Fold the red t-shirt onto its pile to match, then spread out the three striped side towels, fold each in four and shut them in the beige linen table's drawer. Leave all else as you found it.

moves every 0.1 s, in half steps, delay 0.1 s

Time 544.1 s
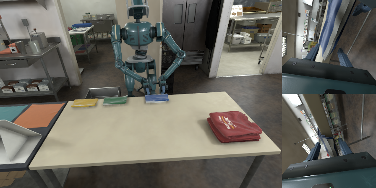C532 R510686526514516402510598518049e443645615 L540683527494517402493598518047e591631619

R498494498500500500475 L500492496500500500477
R498488496 L500492498
R499480494498500500478 L500490500500500500483
R499478494
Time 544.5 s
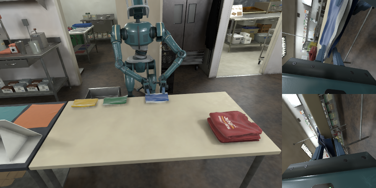C532 R510687526515519403510597520033e442646615 L540682527494518402493598518015e592630619

R499476494494502499467 L500492500500500500492e503492494
R499486492 L500496500500500500494
L500496500
R499496490
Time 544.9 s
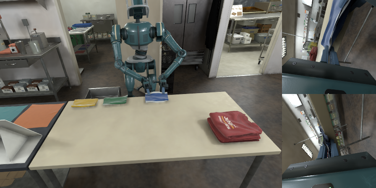C532 R509683527514518403510598519006e441646615 L540681527494517402493598518005e592629619

hold
L500502498500500500490
hold
hold
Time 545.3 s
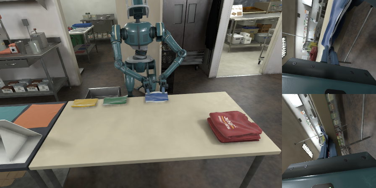C532 R509683527514516402510598518006e441646615 L540680527494517402493598518005e592629619

hold
L500502498
L502504498
hold
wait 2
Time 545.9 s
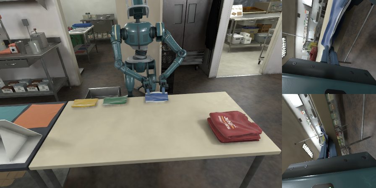C532 R509683527514516402510598518006e441646615 L540681527494517402493598518005e592629619

R500490500504500502500 L499494506504500502500
R499480510509500505500 L501484512510502503500
R499472526520500504500e466500498 L500470520518502502500
R498460536528500503500 L501460528526502501500
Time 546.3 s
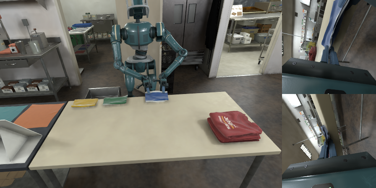C532 R509678530513526404507596528004e437646615 L540676530493527404491596527005e596625619

R496456534532498504500 L499458530532502502500
R497460528534498502500 L499460526534504500500
R497462524534498502500 L497462524534504500500
R498464522536498502500 L497464524536502500500
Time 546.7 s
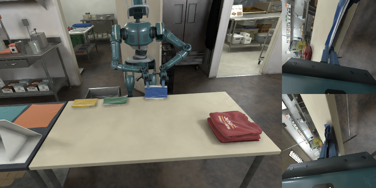C532 R509670537514550414505586551004e432645613 L540668536490549414492586550005e604614619

R495466524536498502500 L497466524536502500500e514440483
R495466524536498502500 L497468526536502500500e512440483
R493468527536498502500 L495466528536502500500
R491466529536498502500 L495466530536502498500
